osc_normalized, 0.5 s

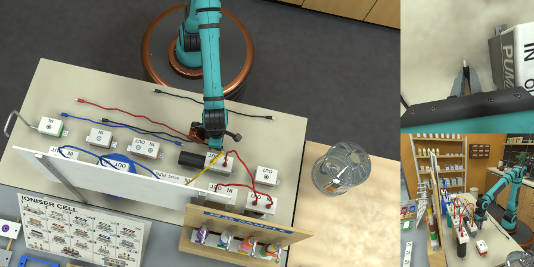R 557 334 796, 6 19 -98, 97 24 11, 13. Base. Camera 1116 418 2494, -32 -10 -94, -43 90 5

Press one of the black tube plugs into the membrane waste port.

[-0.075, -0.027, 0.294, -0.031, -0.328, 0.086, 1.00, 0.000, 0.000, 0.000]
